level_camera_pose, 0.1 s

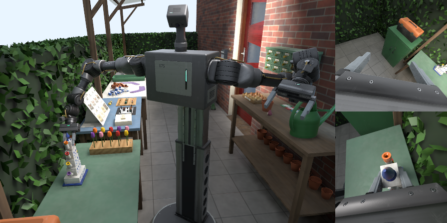R -609 634 1167, 6 77 -64, -100 0 -8, 39. L 401 272 716, -63 54 -56, -71 -10 70, 110. Base. Camera 890, -1 35 94, 100 2 0
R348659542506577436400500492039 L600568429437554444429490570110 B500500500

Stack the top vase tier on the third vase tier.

R348661542505577436400500492030
